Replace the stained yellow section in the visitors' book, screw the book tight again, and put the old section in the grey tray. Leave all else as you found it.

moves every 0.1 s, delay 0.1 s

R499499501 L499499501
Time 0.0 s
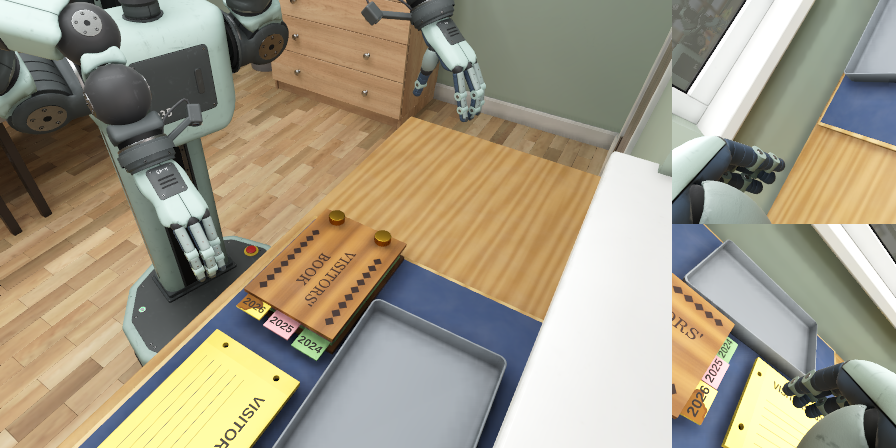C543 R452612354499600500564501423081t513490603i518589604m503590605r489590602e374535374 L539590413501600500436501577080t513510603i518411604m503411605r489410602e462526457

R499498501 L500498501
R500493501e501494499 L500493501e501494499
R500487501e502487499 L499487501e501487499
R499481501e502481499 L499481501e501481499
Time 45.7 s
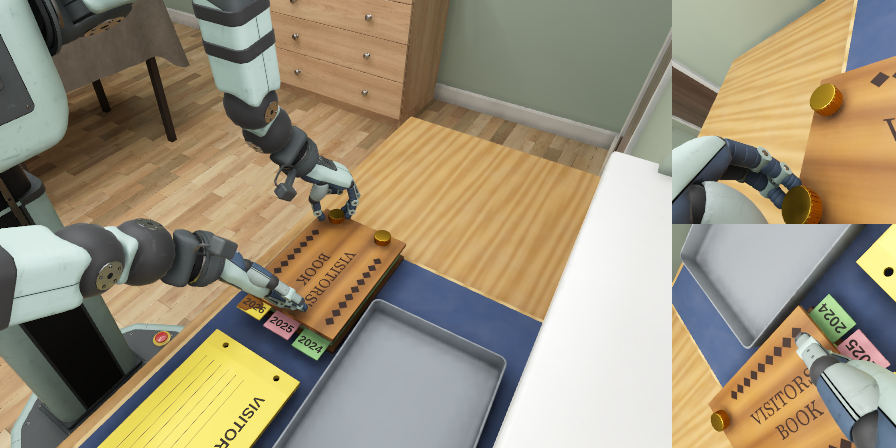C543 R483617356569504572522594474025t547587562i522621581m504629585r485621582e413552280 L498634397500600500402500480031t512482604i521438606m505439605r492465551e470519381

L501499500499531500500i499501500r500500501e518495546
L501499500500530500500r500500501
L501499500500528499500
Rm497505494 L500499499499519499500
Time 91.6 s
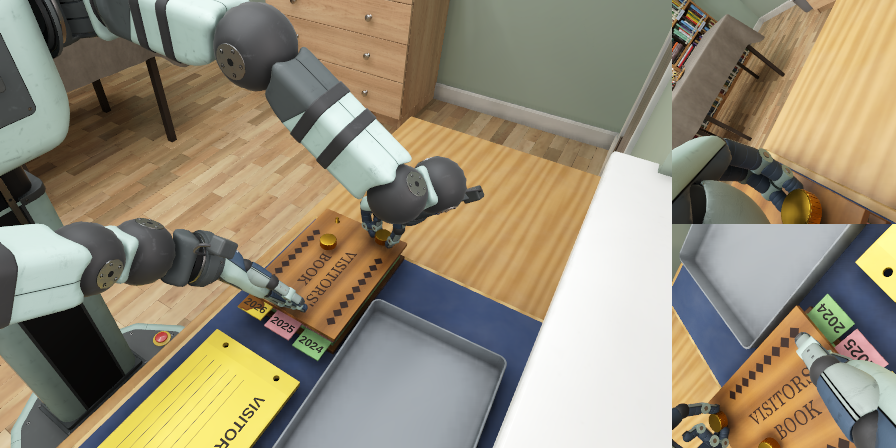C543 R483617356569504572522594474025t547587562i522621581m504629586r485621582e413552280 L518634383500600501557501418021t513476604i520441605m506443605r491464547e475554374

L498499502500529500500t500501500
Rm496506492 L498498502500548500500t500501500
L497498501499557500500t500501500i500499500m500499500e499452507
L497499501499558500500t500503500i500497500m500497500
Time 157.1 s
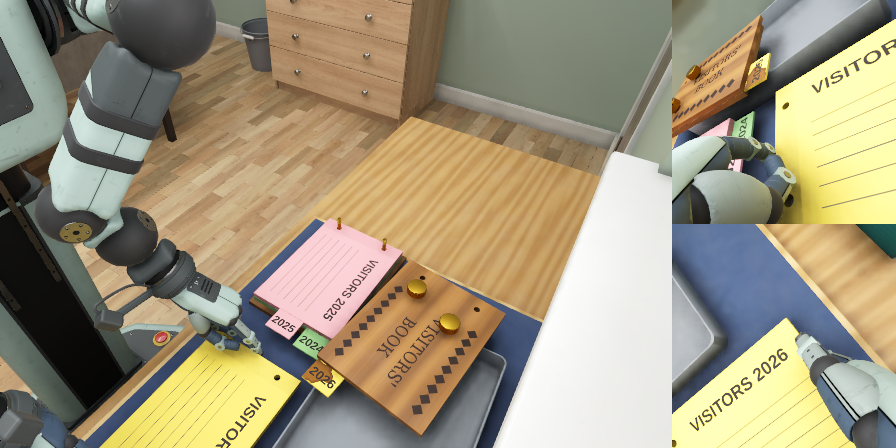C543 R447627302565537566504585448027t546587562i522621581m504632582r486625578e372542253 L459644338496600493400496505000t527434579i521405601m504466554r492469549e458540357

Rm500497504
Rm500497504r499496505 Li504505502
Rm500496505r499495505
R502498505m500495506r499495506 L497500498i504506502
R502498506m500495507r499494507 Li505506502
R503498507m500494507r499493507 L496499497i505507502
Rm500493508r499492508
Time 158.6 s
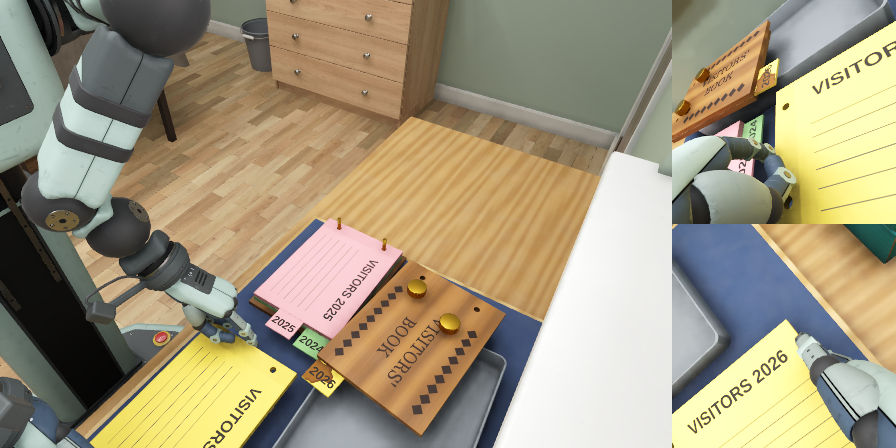C543 R446622303565539566503585447026t546587562i522621581m503631583r484624579e370538253 L457638338496600493400496504000t527434579i521406601m504466554r492469549e457534357

R501481509m501490511r500489511e494495500 L494484498i509511503
R502486508e498497501 L494488498
R503492508m501489511r501489511e498501499 Li509512503
Re500504499 Li510512503
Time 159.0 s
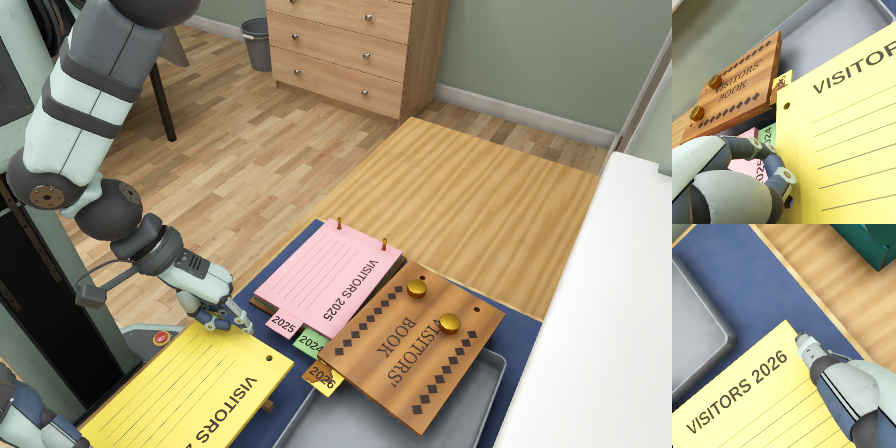C543 R445617303565539565503584446026t546587562i522621581m503630584r485623581e368535254 L457633339496600493400496503000t527434579i522406601m504466554r492469549e457530358

Rr501489511 Li510513503
Li510513503
Rm501489511r500488511 Li510513503
Rr500488512
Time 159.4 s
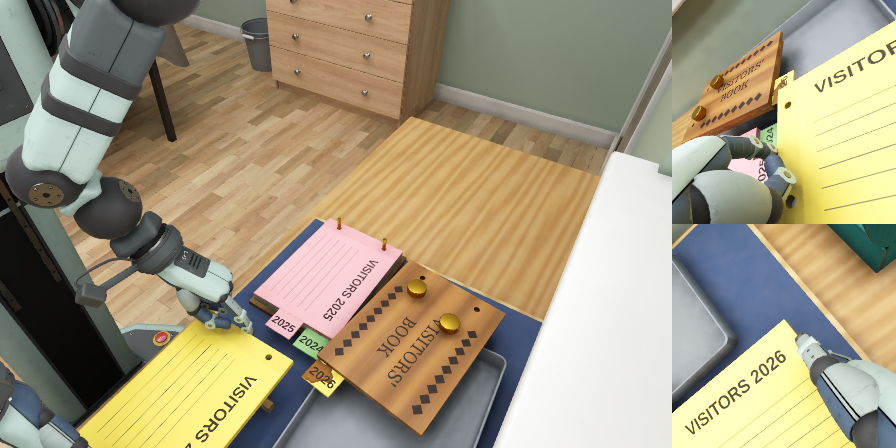C543 R445617303565540565503584446026t546587562i522621581m504630584r485623581e368535254 L457633339496600493400496503000t527434579i524407602m504466554r492469549e457530358

R506496512504499498500m501488511 L498499499
R510496517r500488512 L501499504i509513503
R518496527505499498500m500488512 L508499513e514499513
R524496538m500488512 L515499524e521498521
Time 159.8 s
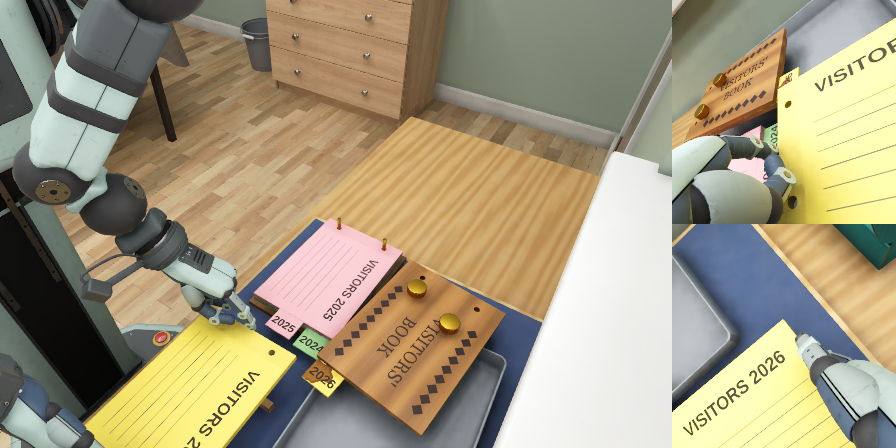C543 R448616306564540565502584446026t546587562i522621581m504629585r485623581e374534255 L460633342496600493400496503000t527434579i524407602m504466554r492469549e460530361

R529496547504500497500 L521499532e524496527
R532496551504500497500r499488511 L524499536498505500500e528495534
R532496552 L524499536e529496540
R531496552m500487512 L523499536e529496548
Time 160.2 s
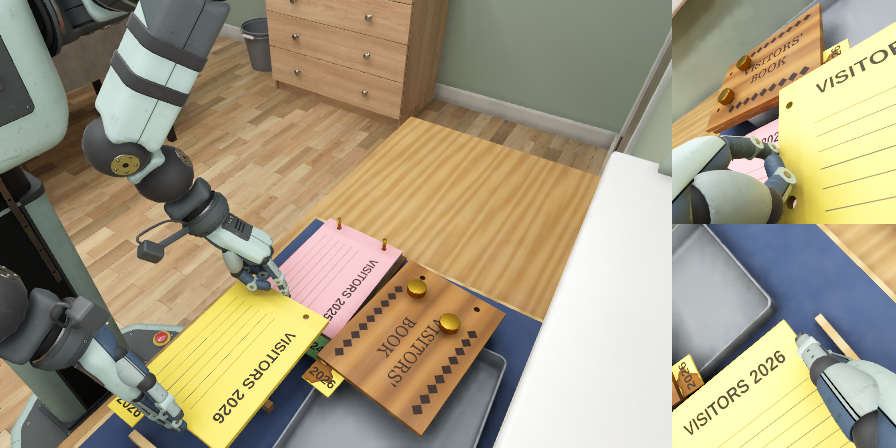C543 R459616323565541564501584446026t546587562i522621581m504630585r485622581e394532265 L471633359496600493400497504000t527434579i524408602m504466554r492469549e471528375

R531496552505500497500r500487512 L523498536
R532496552m500487512 L523498535499504500500
R529497548 L521499531
R525498543 L517500526
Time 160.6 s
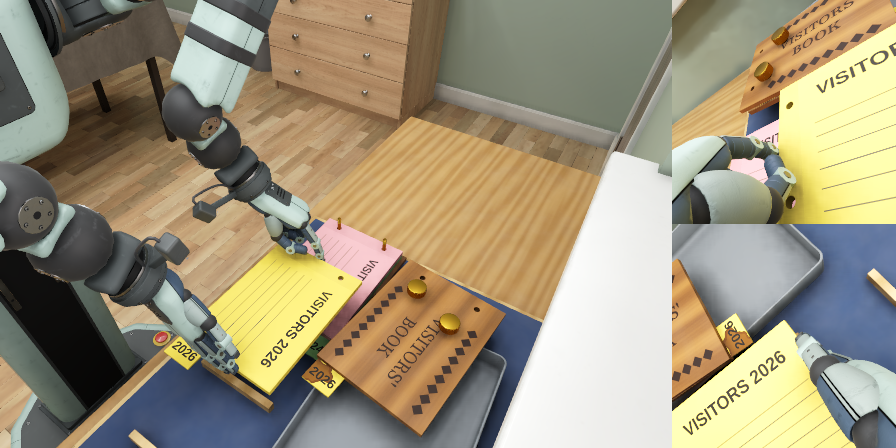C543 R470617340565541564500584446026t546587562i522621581m503629585r485622581e410533280 L483633376496600494400496505000t527434579i524407602m504466554r492469549e481527400

R521498537505500496500 L513501520498504500500i509513502
R519498533 L511501516
R516498528 L507500511
R512498522m501487513 L503499505499504500500
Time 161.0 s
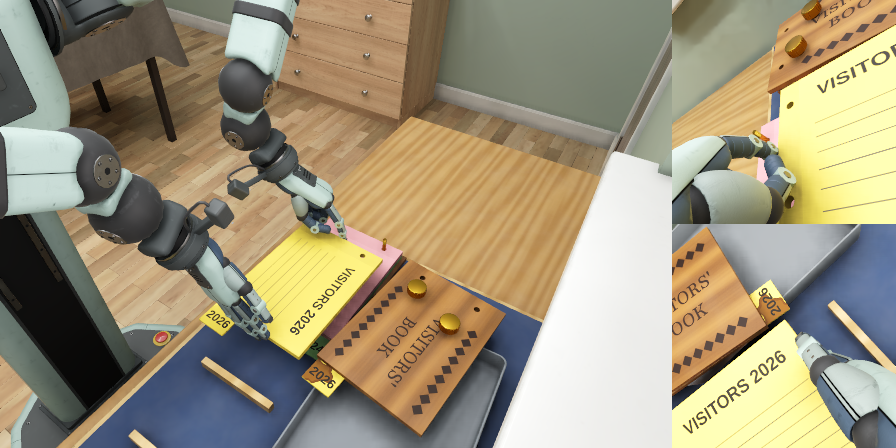C543 R477618350566541563500584445026t546587562i522621581m503629585r485622581e417535290 L490634386496600493400496505000t527434579i524407601m504466554r492469549e482528422

R508497516m501486513 L499499499i509514503
Rr500487512
Rm501486513 Li509515503
L494498493
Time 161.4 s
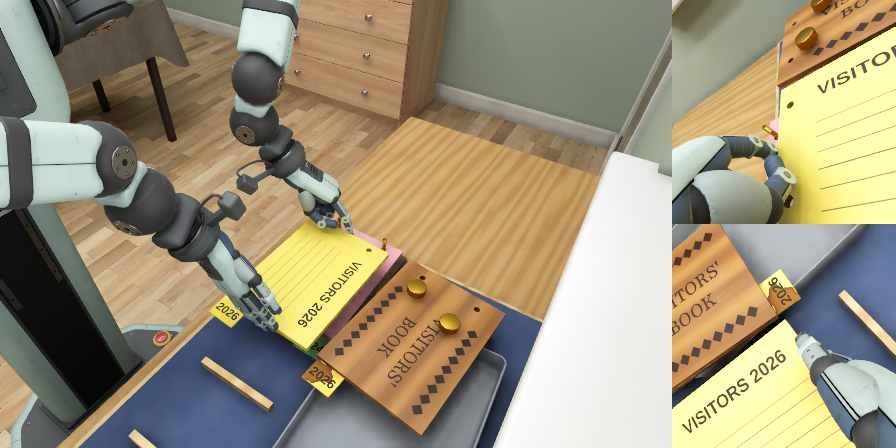C543 R478618352566541563500584445026t546587562i522621581m504629585r485622581e418535292 L491634388496600493400496505000t527434579i524407601m504466554r492469549e482528426

hold
R508495514m501486513 L498498498i509515504
R513495520 L503498504
R517496525505498497500 L506498509499503500500
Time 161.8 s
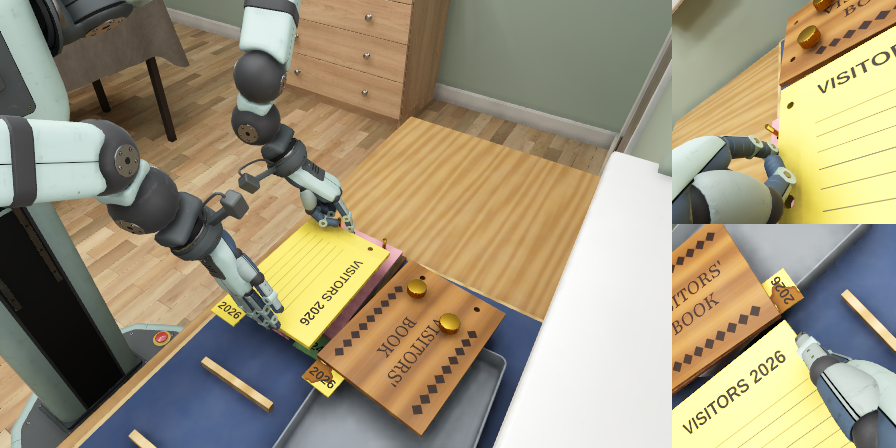C543 R481618354566541563500584445026t546587562i522621581m504629585r485622581e420535294 L493634391496600493400496505000t527434579i524408602m504466554r492469549e481529431

R518496527506497497500m501485513r501486512 L508498511e491506535
R516496525 L506498508499503500500e491507531
R512496520 L503499503e493504521
R509497515m500486512r500487512 L498499498499503501500i510513502e496502511
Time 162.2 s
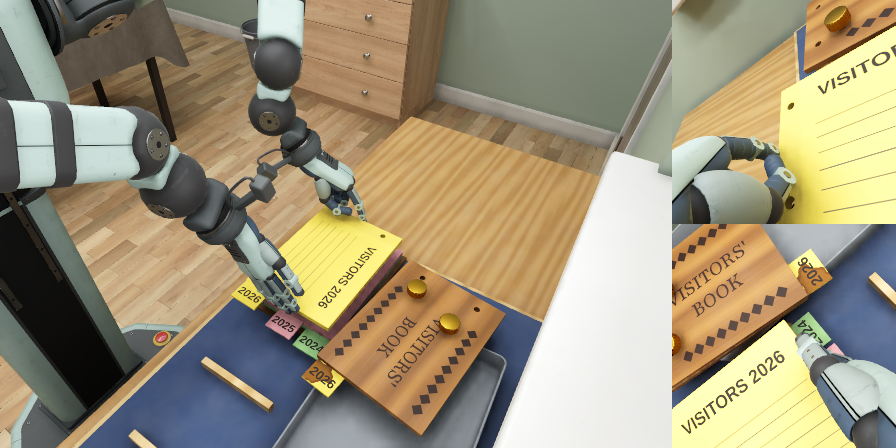C543 R485618360564541564500584446025t546587562i522621581m504628586r486621582e422537300 L498635397496600494400497504000t527434579i524408602m504466554r492469549e477530443

Rr500486512 L496499494
R504497510r500487512 L495499492
R503498510m500486513 L494500492i510514503
L494500492
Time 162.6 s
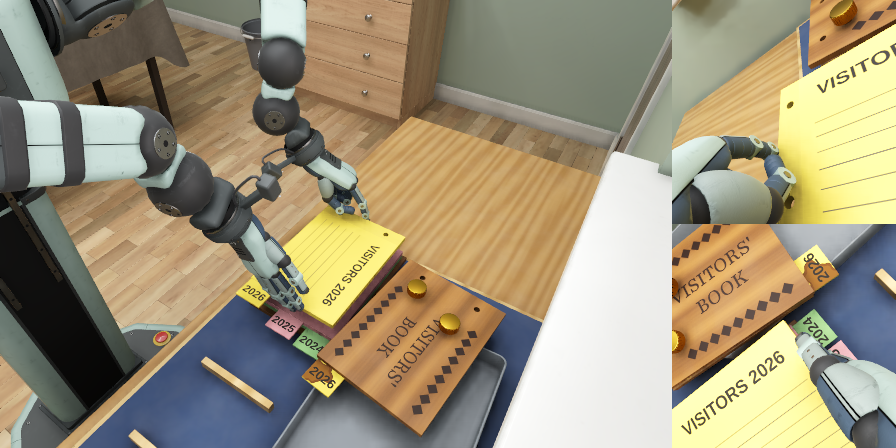C543 R486619360564541565501584446025t546587562i522621581m504628586r485621582e423538300 L498635397496600494400496503000t527434579i524407602m504466554r492469549e477531443

R504497510r500487512 L495500492
R504497510m500486513r500487512 Li509515503
R503498511 L494499493
Rr500487512
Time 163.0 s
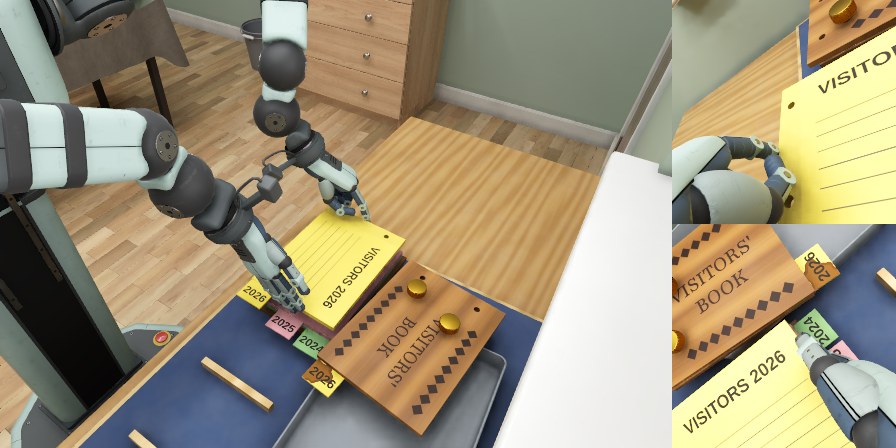C543 R486619360564541564501584446026t546587562i522621581m504629585r485622582e423538301 L498636397496600494400496503000t527434579i524408602m504466554r492469549e477531443

R502497511 L493499494
R502497510 L492499493
R502498509 L493500491i509514502
R502498509m500485513 L494501491
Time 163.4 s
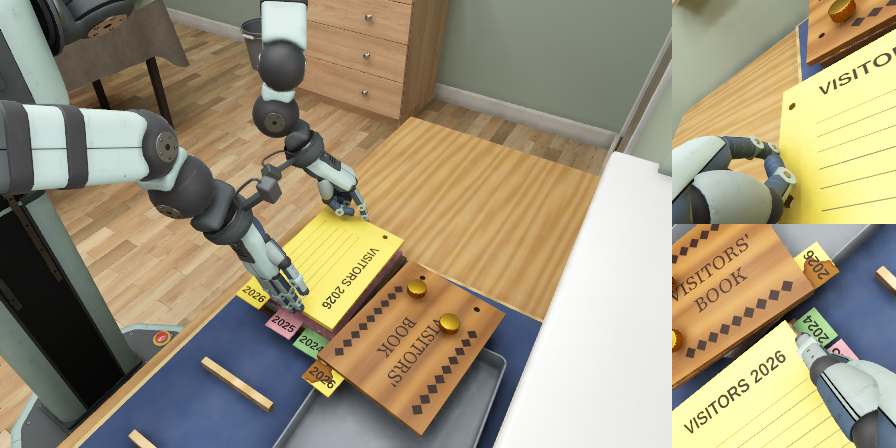C543 R486620360564541564501584446026t546587562i522621581m504629585r485622582e423538301 L498636397496600494400496503000t527434579i524408602m504466554r492469549e478532443

R503499510 L495501492
hold
hold
R503497510 Li509514503
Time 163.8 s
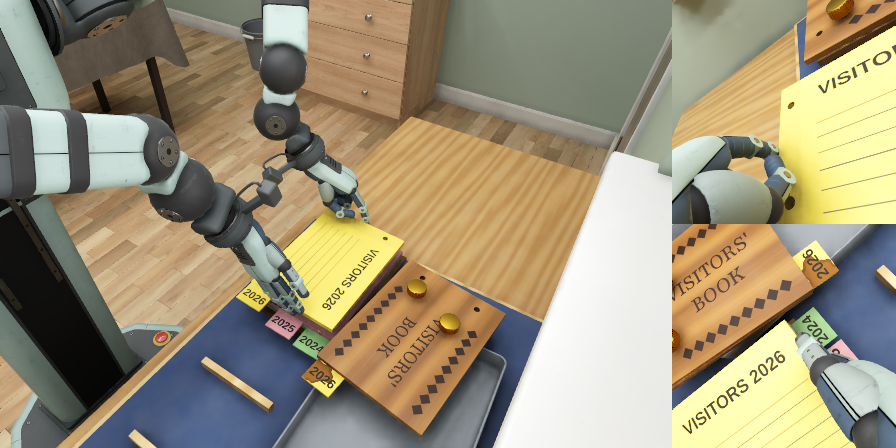C543 R486621360564541564501584446025t546587562i522621581m503629585r485622582e423539301 L498637397496600494400496503000t527434579i524408602m504466554r492469549e478532443

R503498510 L494500493
R503500510m501485513 L494502493
R503501510 L494503494i509514503
R502501510 L494503493
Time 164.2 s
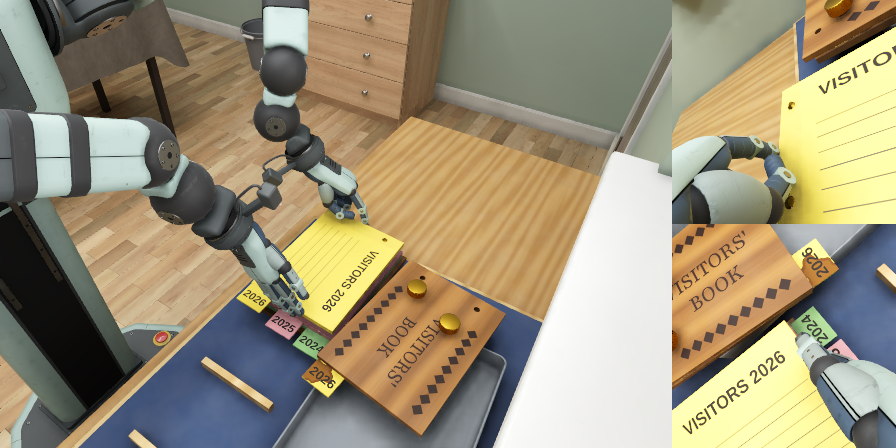C543 R486622360564541565501584446025t546587562i522621581m504628586r485622582e423540301 L498639397496600494400496503000t527434579i524408602m504466554r492469549e478533443

R502501509m500485513 L494504493i509513503
R502501508r500487511 L495504493
R503501508505499496500 L495504493
R504503508m501486513 L496505494
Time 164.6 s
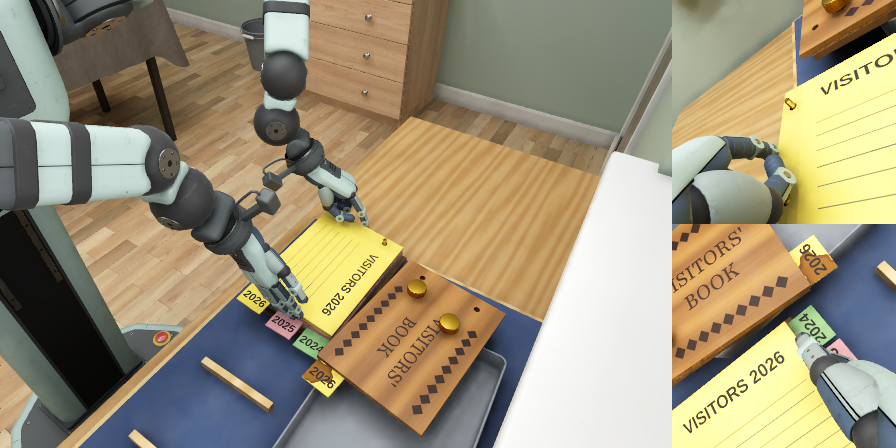C543 R485623360565541565501584446025t546587562i522621581m504627587r486620584e423541300 L498640397497600493400497503000t527434579i525408602m504466554r492469549e479535442

R504503509m500487512 L496505494
R504502509 L495505495
R504502509m499489510r499489509 L495505495i508514502
Rm499489510
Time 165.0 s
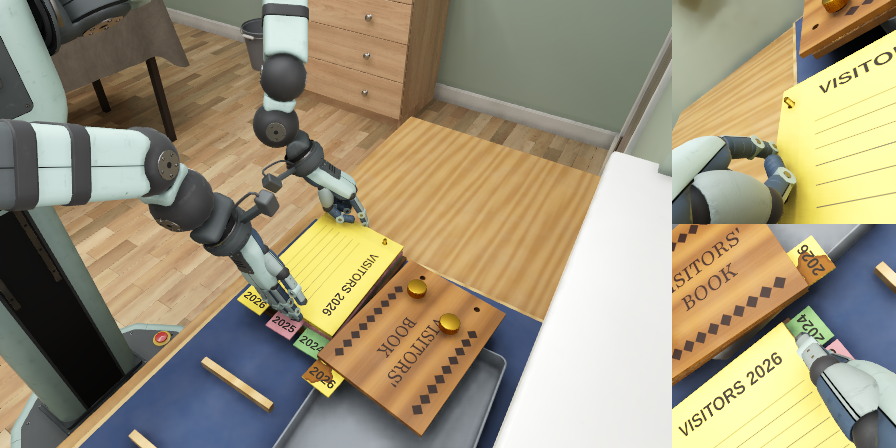C543 R485624360565542564501583445024t546587562i522621581m505626589r486618585e423542301 L498641398498600493400498503000t527434579i526408602m504466554r492469549e479536443

Rr498490508 Li507514503
Rr498491508 L495503494i506514503
Rr498492507
Rm498490509
R505502510m498490509r497493507 L496503495
R504502510m498490508 L495503495i506513503
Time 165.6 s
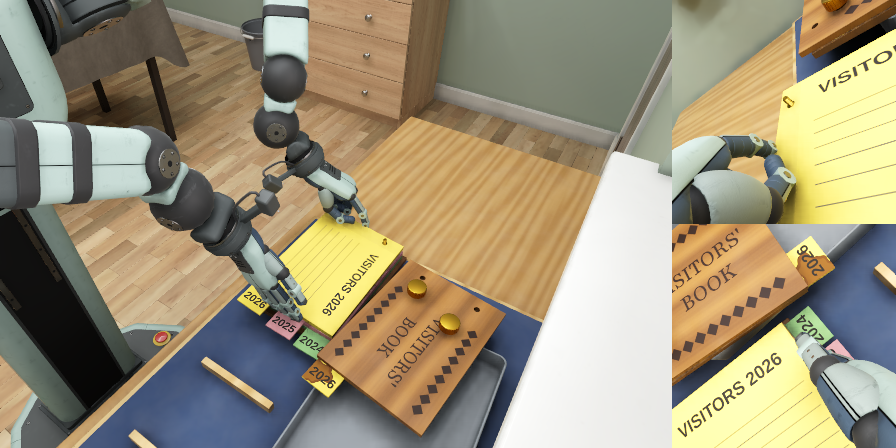C543 R485624360565542564501583445024t546587562i522621581m504627589r486619584e424542301 L498641398498600493400498504000t527434579i525408602m504466554r492469549e479536443

R503502509m498491508r497494506 L494503495i505513504
Rm498491508r497495505 L494503494
R503502507m498493507 L494503493
Rm497493506 L495503493
R504503507r498495505 L496504494
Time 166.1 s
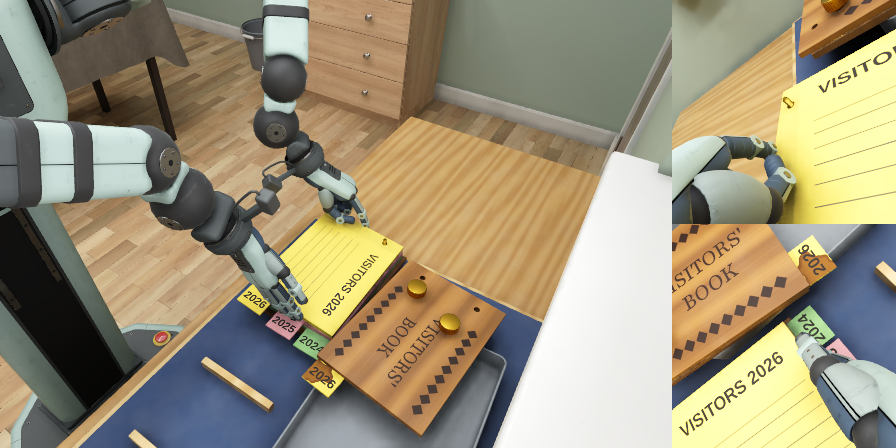C543 R486624360565541564501583445025t546587562i522621581m504628587r485621583e424542301 L498641397498600493400498504000t527434579i525407602m504466554r492469549e479536442

R504503508m497493507 L496504495i505514503
Rm497492508r499495505 L496501495
Rm497492508
R502503507m497493507 L494500495i506510502
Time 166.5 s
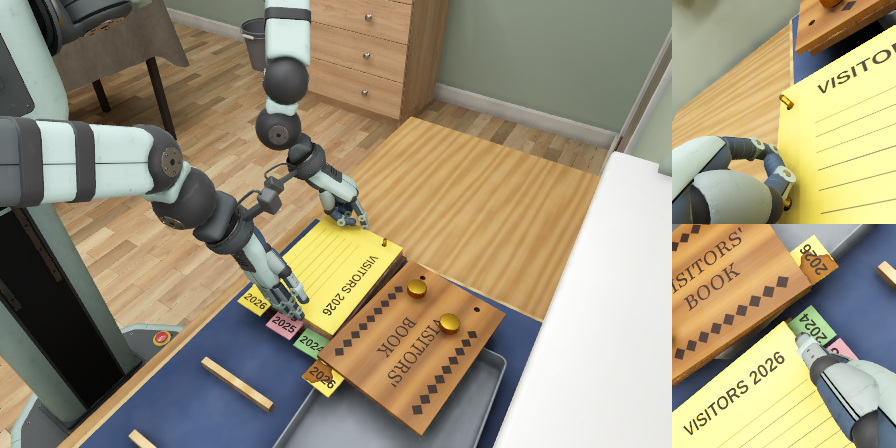C543 R486624360565542564501583445025t546587562i522621581m504628586r484622582e424542302 L499642397497600493400497504000t528434579i524410603m504466554r492469549e479536442

L494500495499503501500
Rr500494506 Lt499501501i506510502
Li506509502
hold
R501503506r500494506 Lt499502502
R500503505r501494506 L496500496i507509502
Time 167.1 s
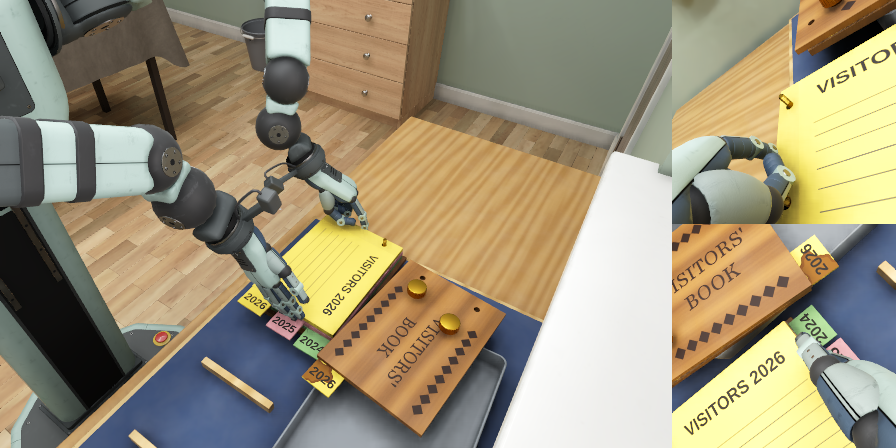C543 R486624360565541564501583445025t546587562i522621581m504629586r484622582e424541302 L498642397497600493400497504000t528434578i524409602m504466554r492469549e479536442

R500503503 L497499498
R498503501 L498499500i507508502
R496503498 L499499502
R495502497 L500500503i505506501
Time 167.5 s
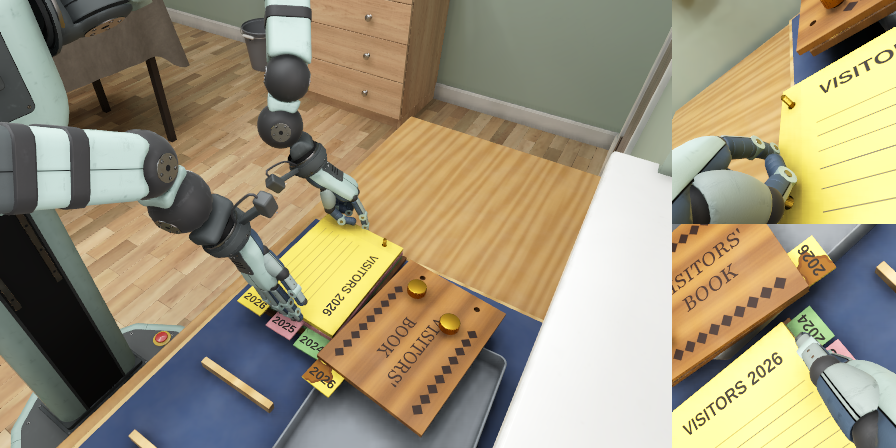C543 R485624359565540565502584446024t546587562i522621581m505625589r485619585e423542299 L499641398496600492400496505000t528434579i527412603m504466554r492469549e478536445

R495501496m496496504 L499499503i505505501
R495500497m495498502r500499501 L498499502i504504501
R495499497r500503497 L498497501i502503501
R496496497r500505495 L498494500i500501500
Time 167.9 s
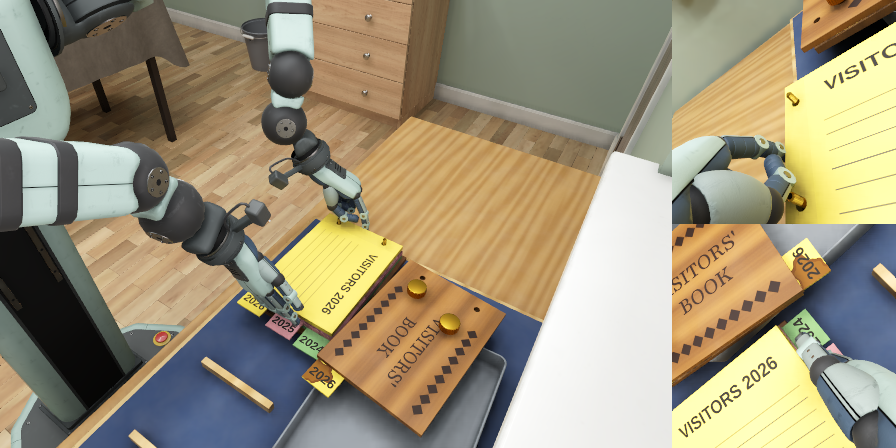C543 R484624358565537566504586448022t546587562i522621581m503622592r485617586e422542296 L500641399495600492400496506000t527435580i530415604m504466554r492469549e477536447

R496491497m496500500 L498490499i499500500
R500482496m499501499 L501483497500501500500t500499500i499499500
R504476492m502506494 L505476493i499497499
R510475485500502500500m503506494 L513476486500502499500t501499499i496494498
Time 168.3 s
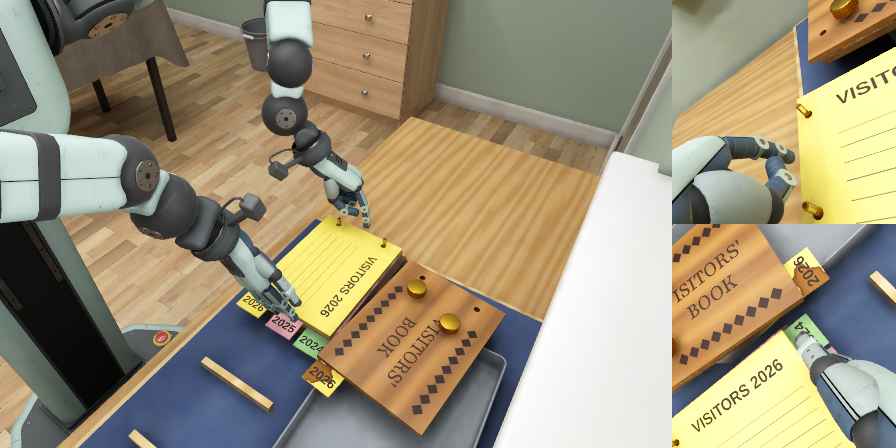C543 R484617356565536567504586449023t546587562i522621581m501624590r485621582e420537294 L501635398495600492400496507000t527435580i529414604m504466554r492469549e475531447

R517479478500503500500m503504495 L522480478500504499500i496494498e504487483
R525487471500503500500 L530488471501504500500i496496499e510493472
R529494466500504499500 L535495466501504501500
R530498463500504499500 L537498462500505500500
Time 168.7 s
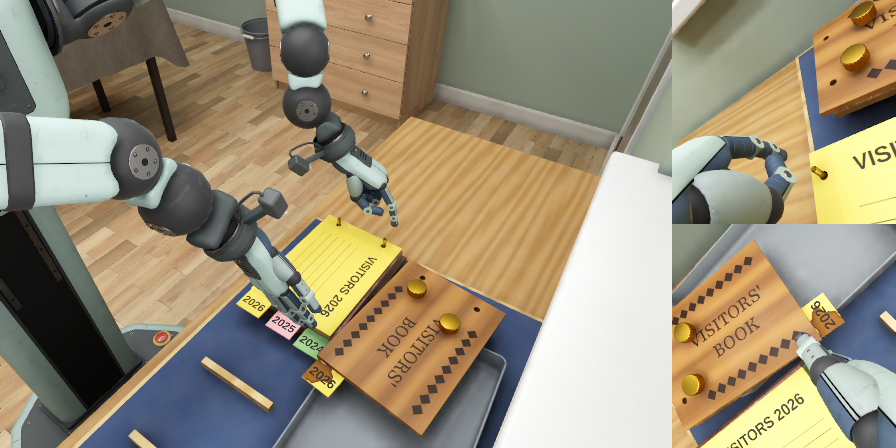C543 R494611344569536563501586449025t546587562i522621581m503628586r485621582e417535290 L513629387495600493401496512000t528434579i524408602m504466554r492469549e478527436

R529497464500504499500 L536498463499505500500
R527496467500504500500 L533497466499505500500
R524495471500504500500 L530495470500504499500
R517495479499503499500 L522495478500503499500
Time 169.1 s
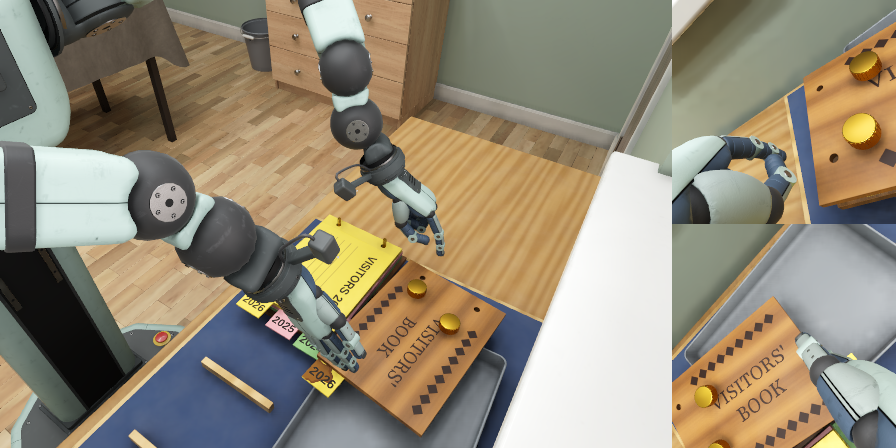C543 R507610330572536559498586449025t546587562i522621581m503628585r485621582e418537290 L529628372494600493402496519000t528434579i524408602m504466554r492469549e482528422

R511495486499502499500 L514495486
R504497493 L505497494500501500500
L500498498
hold
